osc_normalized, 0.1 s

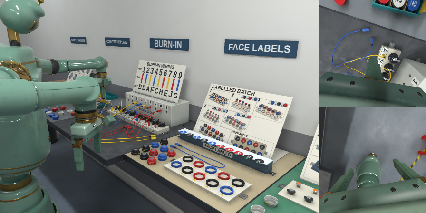R 284 -369 157, -1 0 -100, -54 -84 0, 110. L 471 532 132, 1 -1 -100, 92 40 0, 0. Base. Camera 228 -1131 528, 34 90 -28, 93 -36 -1

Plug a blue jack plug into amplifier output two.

[0.000, 0.000, 0.000, 0.000, 0.000, 0.000, -1.00, -0.016, -0.001, -0.002, -0.007, -0.002, 0.015, 1.00, 0.000, 0.000, 0.000]
